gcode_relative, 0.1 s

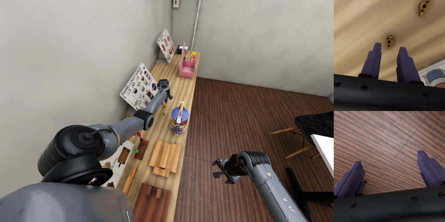R 515 -15 89, 0 0 -100, 0 100 0, 94. L 497 638 62, 0 0 -100, -100 -2 0, 30. Base. Head 60 54. Camera 196 63 823, 29 51 -81, 87 -50 0

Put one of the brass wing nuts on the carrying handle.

T2 G91 G1 X-0.3 Y-0.1 Z-5.2
